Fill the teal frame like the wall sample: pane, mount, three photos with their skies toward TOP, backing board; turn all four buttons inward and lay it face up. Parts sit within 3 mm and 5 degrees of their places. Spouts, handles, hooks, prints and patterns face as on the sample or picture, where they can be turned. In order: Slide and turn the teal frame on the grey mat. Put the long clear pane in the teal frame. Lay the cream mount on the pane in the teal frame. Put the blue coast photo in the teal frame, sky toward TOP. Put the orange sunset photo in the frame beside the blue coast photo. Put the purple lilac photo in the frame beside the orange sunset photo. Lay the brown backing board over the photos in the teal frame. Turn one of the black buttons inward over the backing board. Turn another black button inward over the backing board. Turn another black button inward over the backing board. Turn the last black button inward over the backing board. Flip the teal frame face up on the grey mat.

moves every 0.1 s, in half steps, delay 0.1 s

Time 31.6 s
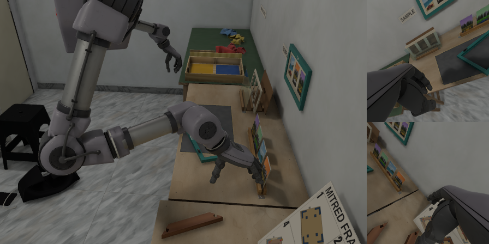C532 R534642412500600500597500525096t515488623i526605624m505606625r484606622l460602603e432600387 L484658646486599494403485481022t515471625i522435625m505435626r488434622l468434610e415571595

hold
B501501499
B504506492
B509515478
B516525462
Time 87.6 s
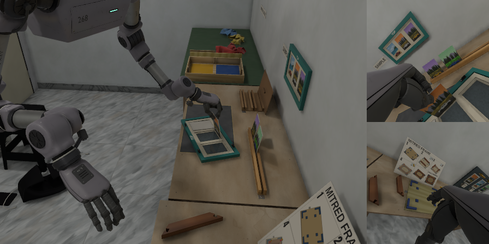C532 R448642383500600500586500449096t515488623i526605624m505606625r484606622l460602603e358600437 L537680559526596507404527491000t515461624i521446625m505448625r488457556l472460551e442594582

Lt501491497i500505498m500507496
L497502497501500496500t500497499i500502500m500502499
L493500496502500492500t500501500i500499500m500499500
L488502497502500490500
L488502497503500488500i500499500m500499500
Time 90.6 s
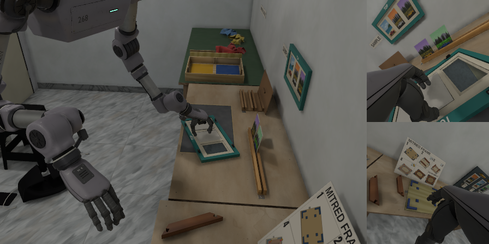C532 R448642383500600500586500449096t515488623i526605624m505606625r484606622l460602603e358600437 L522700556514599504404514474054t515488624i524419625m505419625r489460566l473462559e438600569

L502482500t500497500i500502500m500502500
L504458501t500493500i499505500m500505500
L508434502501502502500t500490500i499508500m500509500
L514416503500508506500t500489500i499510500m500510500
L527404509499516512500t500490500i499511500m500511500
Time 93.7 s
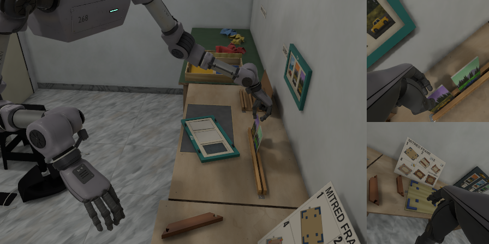C532 R448642383500600500586500449096t515488623i526605624m505606625r484606622l460602603e358600438 L587682558483599501403483515013t515467625i522438626m505439626r489460566l473463560e498596561

L500500500t500495500i499507500m500506500
L498500500500500502500t500495500i499506500m500506500
Lt500495499i499507499m500505499
Lt500498499i500503499m500502499
Lt501493497i500504498m500503498r500500499l500500499
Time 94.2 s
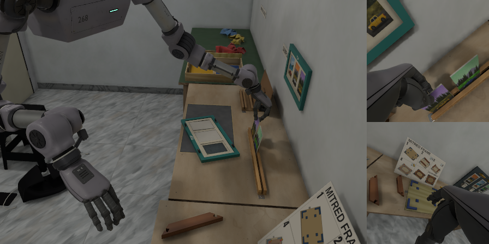C532 R448642383500600500586500449096t515488623i526605624m505606625r484606622l460602603e358600437 L587682558483598501403483515001t515462625i521446626m505447626r489460566l473463560e498596561

Lt501487495i500506497m500505497r500500497l500500497
L502496500t502484494i499507497m500506496
L504480499t501486495m500506497r500500497l500500497
L504462499r500500497l500500498
L490444498l500500498
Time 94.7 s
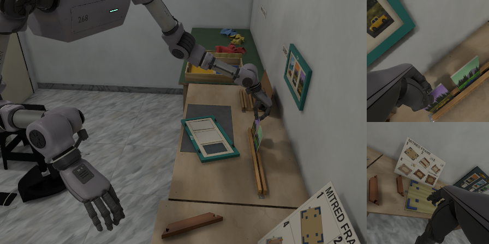C532 R448642383500600500586500449096t515488623i526605624m505606625r484606622l460602603e358600437 L587679558483598501403483515000t515461624i521446625m505447625r489460563l473463556e497596563

L466440496500500498500r500500497l500500498
L431460489501498496500
L402482478500494492500t502486495r500499497l500499498
L390498469500486485500
L390502462501480478500
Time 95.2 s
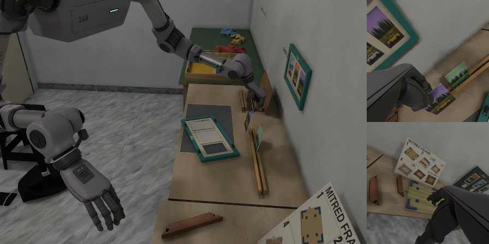C532 R448642383500600500586500449096t515488623i526605624m505606625r484606622l460602603e358600437 L572668554488599502402487512000t515460624i521446625m505447625r488459558l473462553e476595579

L392502454501476469500r500499498l500499498
L399500450502476467500
L407498442502476466500
L417494438502474466500
L433496446501480471500r500499500l500499500
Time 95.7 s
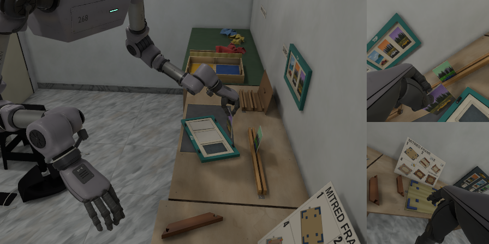C532 R448642383500600500586500449096t515488623i526605624m505606625r484606622l460602603e358600438 L547667542516599505402516490000t515460624i521446625m505447625r488458556l472461551e442601568

L458498463500488482500
L480500481500494490500
L492500492
hold
hold
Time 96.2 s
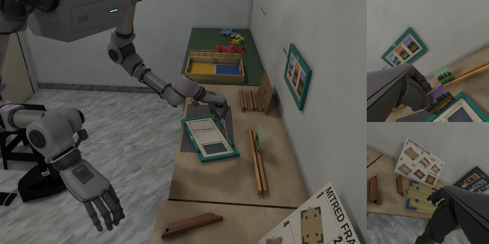C532 R448642383500600500586500449096t515488623i526605624m505606625r484606622l460602603e358600437 L540667535527596508406528482000t515460624i521446625m505447625r488457556l472460551e434602562

hold
B501500500
B502501500
hold
hold
hold
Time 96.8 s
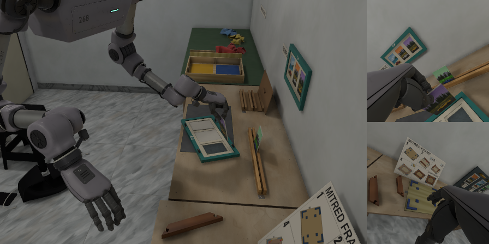C532 R449642383500600500586500449096t515488623i526605624m505606625r484606622l460602603e359600437 L540667535527596507406528482000t515460624i521446625m505447625r488457556l472460551e435602562

hold
hold
L498514500
L496528499
L498532500
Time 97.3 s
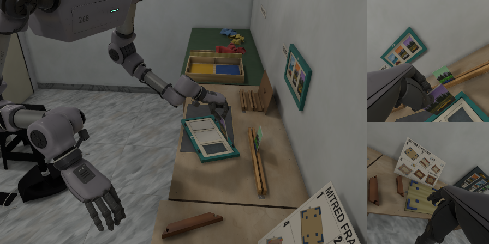C532 R449642383500600500586500449096t515488623i526605624m505606625r484606622l460602603e359600437 L540669535527596507406528482000t515460624i521446625m505447625r488457556l472460551e435603561

L500526500
L500522500
L500520500
L500512500
L500506500
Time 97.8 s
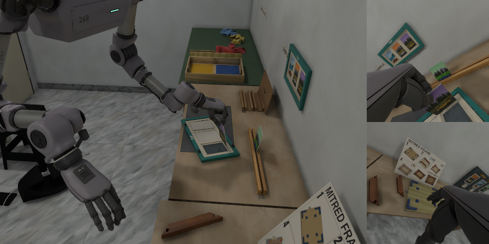C532 R449642383500600500586500449096t515488623i526605624m505606625r484606622l460602603e359600437 L540675535527596507406528482000t515460624i521446625m505447625r488457556l472460551e437603560

hold
hold
hold
L505504497504498501500
L510508492510500502500
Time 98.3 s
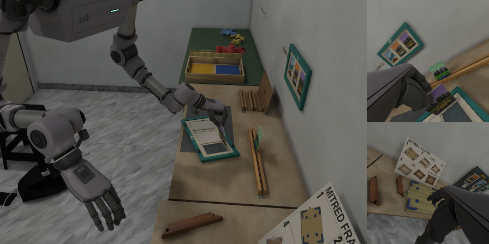C532 R449642383500600500586500449096t515488623i526605624m505606625r484606622l460602603e359600437 L540676535526596508406528482000t515460624i521446625m505447625r488457556l472460551e437604559

L513512489512500503500
L513514491510500502500
L508516494506500501500
L505514497
L503508495
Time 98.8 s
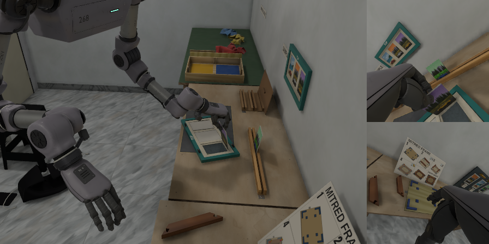C532 R449642383500600500586500449096t515488623i526605624m505606625r484606622l460602603e359600437 L542680533525596515405527484000t515460624i521446625m505447625r488457556l472460551e441606554

L504502491
L501504502490500498500
L498506516483500496500
L499504520
L505502512
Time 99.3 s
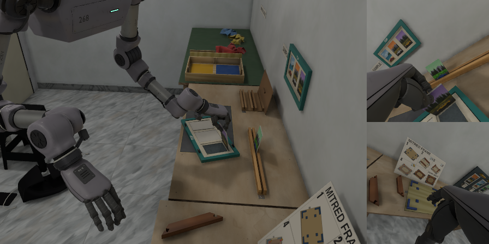C532 R449642383500600500586500449096t515488623i526605624m505606625r484606622l460602603e359600437 L543681535527596508406528482000t515460624i521446625m505447625r488457556l472460551e441605558

L505502503498500500500
L501502502t502490497i500506498m500505498
L496502499501500496500t501497499i500502499m500502499
L493502496502500492500t500501500i500499500m500499500
L490502498502500490500
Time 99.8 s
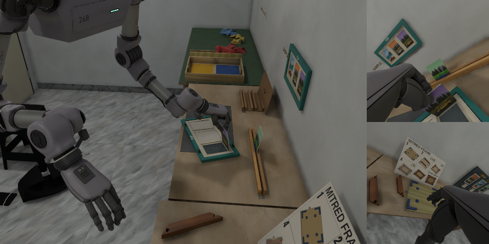C532 R449642383500600500586500449096t515488623i526605624m505606625r484606622l460602603e359600437 L543681535530595508407531482001t515462624i521445625m505447625r488457556l472460551e442605559

L488502497502500490500i500499500m500499500
L490502498502500492500t500501500i500499500m500499500
L493502496t500503500i500497500m500497500
L495502497t500507500i501494500m500492500r500501503l500501502
L493504496t500510500i501491500m500489500r500501505l500501504
